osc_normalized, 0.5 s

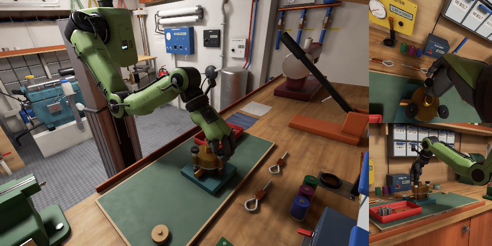R 666 -295 1023, 9 13 -99, 82 -58 0, 27, tips 13 24 124, 25 66 125, 4 66 125, -10 42 58. Camera 772 -700 1347, -41 77 -48, 90 44 -6

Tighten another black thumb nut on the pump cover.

[0.001, 0.004, 0.002, -0.285, 0.138, 0.443, 0.41, 0.004, 0.010, 0.006, -0.006, -0.003, 0.006, 0.006, 0.009, 0.006, 0.000, -0.010, 0.029]
